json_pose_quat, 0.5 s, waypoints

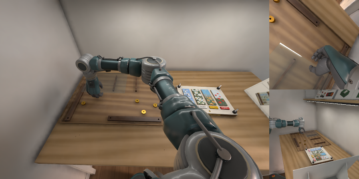R 622 -173 59, 44 -38 -82, -63 53 -58, 24, tips 15 28 124, 21 67 125, 4 66 126, -12 67 122, -28 69 109. Base. Head -38 46. Camera 118 -53 559, 54 -42 -72, -61 -79 0
{"arm": {"position": [0.622, -0.173, 0.059], "rotation": [0.124, -0.402, 0.864, -0.275], "gripper": 0.024, "thumb": [0.015, 0.028, 0.124], "index": [0.021, 0.067, 0.125], "middle": [0.004, 0.066, 0.126], "ring": [-0.012, 0.067, 0.122], "little": [-0.028, 0.069, 0.109]}, "base": [0.000, 0.000, 0.000], "head": [-0.662, 0.804]}

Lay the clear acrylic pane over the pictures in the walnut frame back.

{"arm": {"position": [0.632, -0.183, 0.031], "rotation": [0.124, -0.401, 0.865, -0.275], "thumb": [0.015, 0.026, 0.124], "index": [0.021, 0.066, 0.125], "middle": [0.004, 0.067, 0.125]}, "base": [-0.001, 0.000, 0.000]}
